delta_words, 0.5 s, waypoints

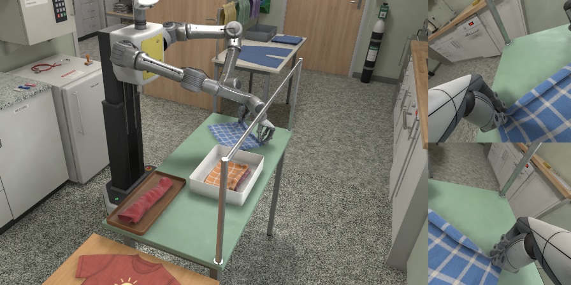R 295 1002 1714, -19 98 -8, 91 20 37, 0, tips 17 41 135, 27 52 135, 6 55 136, -12 51 132. L 205 1001 1942, -19 98 -8, -93 -21 -30, 0, tips 17 -40 135, 26 -52 135, 6 -54 135, -11 -51 132. Base. Camera 1847, 2 51 86, 100 -4 0

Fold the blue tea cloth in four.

R right 1 up 2 away 1 tipright 1 open 39t496475500i498531501m500528500r500536501 L right 2 tipaway 0 open 38t496522500i499471502m500471501r500468501 B500500500
